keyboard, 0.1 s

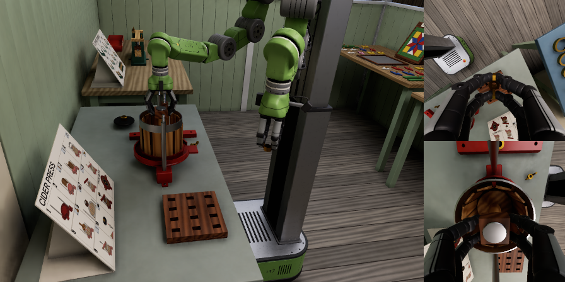R -171 526 1182, -1 100 0, 98 0 20, 44, tips 18 -29 146, 18 31 146, -18 31 146, -18 -30 146. L 177 421 770, 0 100 1, -36 1 -93, 0, tips 18 7 147, 18 -8 147, -18 -8 146, -18 7 146. Base. Camera 765, 3 48 88, 100 -6 0

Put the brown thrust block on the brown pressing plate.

R> a1 f1 s1 x15
